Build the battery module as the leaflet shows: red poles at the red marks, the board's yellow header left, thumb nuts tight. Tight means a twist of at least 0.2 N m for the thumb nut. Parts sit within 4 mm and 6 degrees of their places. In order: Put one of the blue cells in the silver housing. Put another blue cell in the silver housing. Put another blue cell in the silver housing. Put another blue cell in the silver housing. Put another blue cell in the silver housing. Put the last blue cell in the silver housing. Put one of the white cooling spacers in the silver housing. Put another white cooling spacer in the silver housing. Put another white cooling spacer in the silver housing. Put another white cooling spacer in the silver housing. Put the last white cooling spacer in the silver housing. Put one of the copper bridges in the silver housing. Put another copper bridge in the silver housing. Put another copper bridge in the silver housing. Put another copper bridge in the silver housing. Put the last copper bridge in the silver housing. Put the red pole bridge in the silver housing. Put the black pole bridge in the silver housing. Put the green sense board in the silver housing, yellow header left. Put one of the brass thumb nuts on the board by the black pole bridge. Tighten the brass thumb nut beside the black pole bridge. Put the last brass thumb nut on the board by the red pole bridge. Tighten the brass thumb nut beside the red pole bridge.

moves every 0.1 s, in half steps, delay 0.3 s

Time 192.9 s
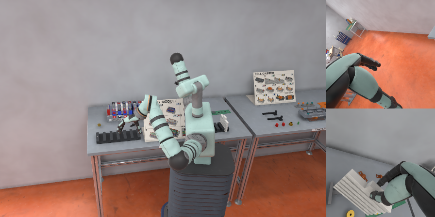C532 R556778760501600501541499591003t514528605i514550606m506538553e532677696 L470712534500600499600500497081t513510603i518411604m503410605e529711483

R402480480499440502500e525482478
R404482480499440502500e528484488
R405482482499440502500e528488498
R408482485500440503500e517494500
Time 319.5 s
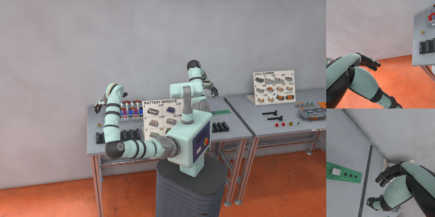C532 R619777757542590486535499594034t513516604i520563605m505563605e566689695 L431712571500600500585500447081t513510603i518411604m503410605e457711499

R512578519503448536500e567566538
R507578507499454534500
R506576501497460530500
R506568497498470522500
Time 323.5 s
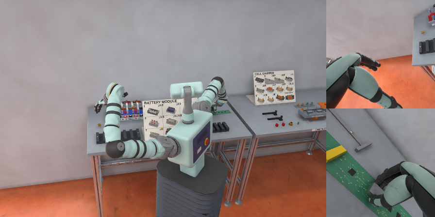C532 R622822766500600500473500596021t513521605i520554605m505553605e607722704 L431712572499600500585500447081t513510603i518411604m503410605e457711499

R502494498t501516496m500495498
R502482498
R500468498t501514496i498491497
R496452500500502500500t502514496
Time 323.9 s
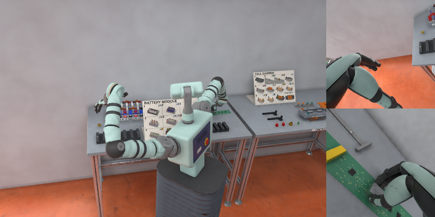C532 R622822766500600500473500596017t513523604i520553606m506554605e607722704 L431712572499600500585500447081t513510603i518411604m503410605e457711499

R492438503500506500500
R485424509500510500500
R475416514500512500500
R455416512500514500500
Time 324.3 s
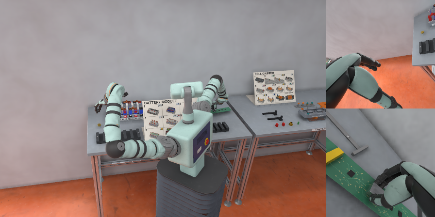C532 R622814767500600500474500597017t512523604i520553606m506554605e601715705 L431712572499600500585500447081t513510603i518411604m503410605e457711499

R435422506500518500500e435438484
R418436499500520500500e432440478
R406450492500520500500e428448475
R403460485500520500500e426456475
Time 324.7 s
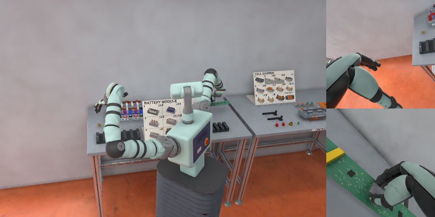C532 R614797770500600500484500599017t512523604i520553606m506554605e588702703 L431712572499600500585500447081t513510603i518411604m503410605e457711499

R401466483500522500500
R401470483498522500500e402476473
R401470483498522502500e384488470
R399470481500520502500e381498463
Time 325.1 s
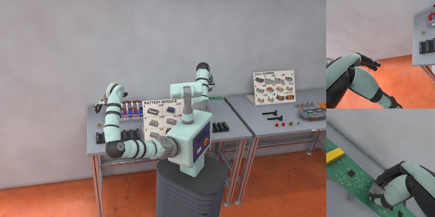C532 R592787768500600501501499600017t512523604i520553606m506554605e571691697 L431712572499600500585500447081t513510603i518411604m503410605e457711499

R399472481500520500500
R401472483500518500500
R401472483500518502500
R403478483500516502500
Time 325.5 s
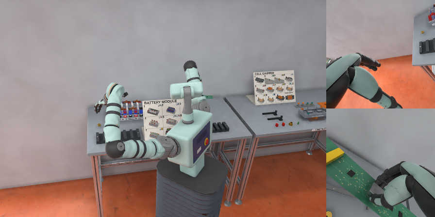C532 R570781765500600501517499598017t512523604i520553606m506554605e544690689 L431712572499600500585500447081t513510603i518411604m503410605e457711499

R411486484500512500500
R441506489500508500500
R472524496500506502500
R492518499
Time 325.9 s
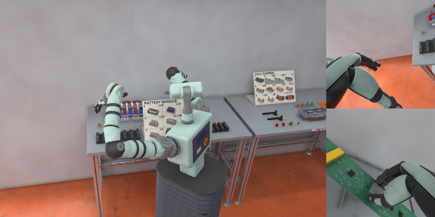C532 R547776762501600501529499596017t512523604i520553606m506554605e518701676 L431712571500600500585500447081t513510603i518411604m503410605e457711499

hold
hold
Rt503514496m499495498
hold
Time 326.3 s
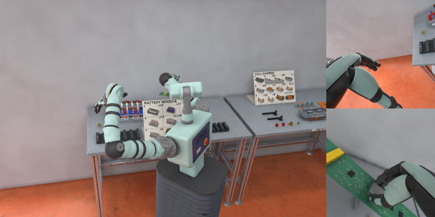C532 R541780761500600500533499595017t512523604i520553606m506554605e515705675 L431712571499600500585500447081t513510603i518411604m503410605e457711499

hold
R502498500
R504498502
hold
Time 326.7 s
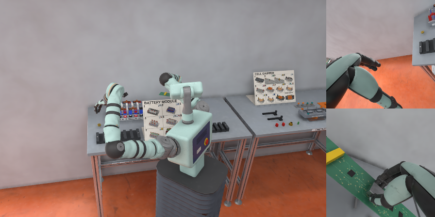C532 R541779761500600500533499595017t513523605i520553606m505553605e515705675 L431712571500600500585500447081t513510603i518411604m503410605e457711499

hold
hold
B501500503
B504499513
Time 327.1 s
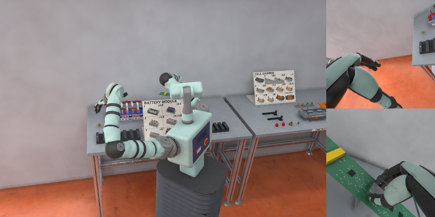C532 R541780762500600500533500595017t513523605i520553606m505553605e515706675 L431712571500600500585500447081t513510603i518411604m503410605e457711499

B507497527
B511496541
B514495553
B516494561
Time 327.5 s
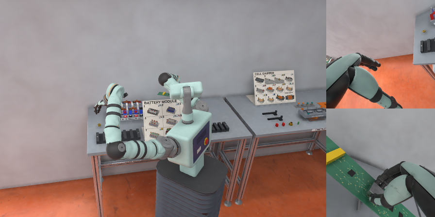C532 R532779762500600501529499596017t513523605i520553606m505553605e510706675 L431712567499600500587500451081t513510603i518411604m503410605e460711496

B518493568
B519493571
B519494571
B519494567
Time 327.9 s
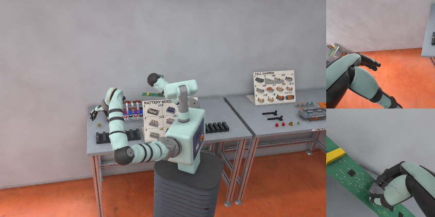C532 R494780761500600500510500599017t513523605i520553606m505553605e489706671 L431712551500600500595500468081t513510603i518411604m503410605e472711486

B517494561
B514495552
B511497540
B507498526
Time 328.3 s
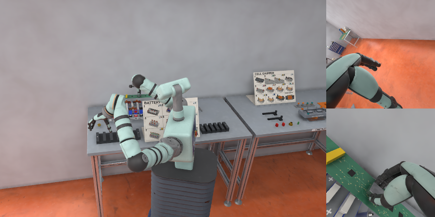C532 R453780751500600501490500599017t513523605i520553606m505553605e466706661 L434712532500600500599500488081t513510603i518411604m503410605e489711477

Rt501514497i499490497 B503499512
hold
hold
hold
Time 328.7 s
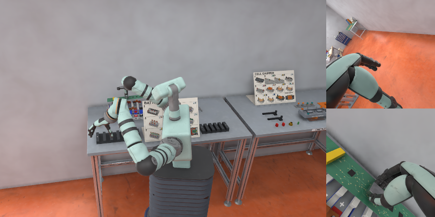C532 R437780743500600501481499598017t513523605i520553606m505553605e458705656 L437712524500600500600500497081t513510603i518411604m503410605e496711474

hold
hold
hold
hold
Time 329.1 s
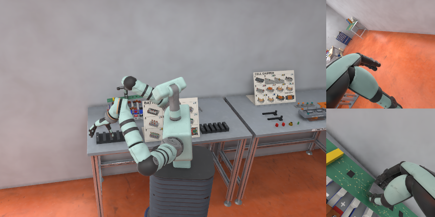C532 R437780744500600500481500598017t512523605i520552606m505553605e458706656 L437712524500600500600500497081t513510603i518411604m503410605e496711474

hold
R506510499
R508522499
R509524501
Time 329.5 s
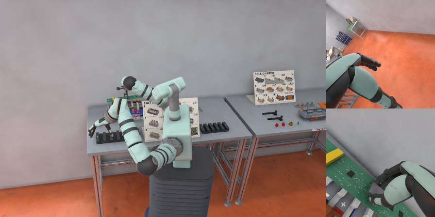C532 R437780744500600501481499598017t512523605i520552606m505553605e458705656 L437712524500600500600500497081t513510603i518411604m503410605e496711474

R507520500
R506510499
hold
hold
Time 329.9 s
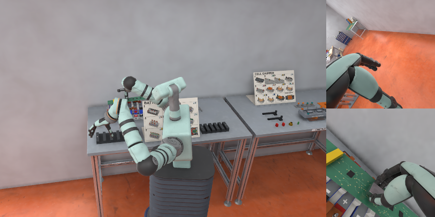C532 R438785743500600501481499598017t512523605i520552606m505553605e457706658 L437712524500600500600500497081t513510603i518411604m503410605e496711474

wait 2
Rt503514496m500496499
R500498500
hold
R503498500
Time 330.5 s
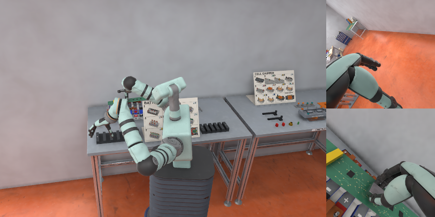C532 R438785743500600500481500598017t512523605i520552606m505553605e457706658 L437712524500600500600500497081t513510603i518411604m503410605e496711474

hold
hold
R502502501498502503500
R500506503497504505500
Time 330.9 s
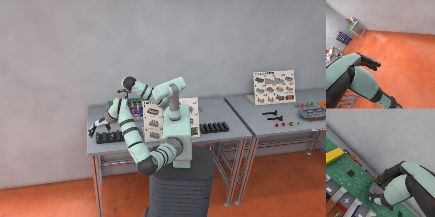C532 R438786743500600501481499598017t513523605i520552606m505553605e457707658 L437712524500600500600500497081t513510603i518411604m503410605e496711474

R500508503
R502508501
R503508500
R503508500
